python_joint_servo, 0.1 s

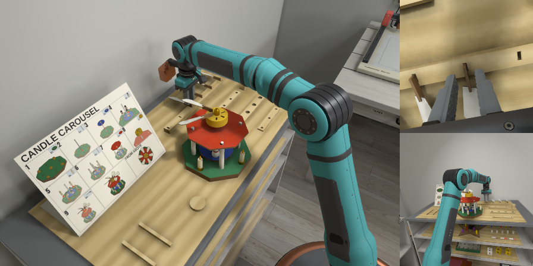R joints 23 25 77 -1 80 -18, 829 -328 63, -4 1 -100, 9 100 0, 24. Base. Camera 323 521 834, 34 -63 -70, -88 -48 0
arm.servo_j([0.401, 0.440, 1.336, -0.010, 1.402, -0.312])
arm.gripper.move(0.024)
base.move(0.000, 0.000, 0.000)

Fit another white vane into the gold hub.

arm.servo_j([0.401, 0.443, 1.364, -0.009, 1.369, -0.312])
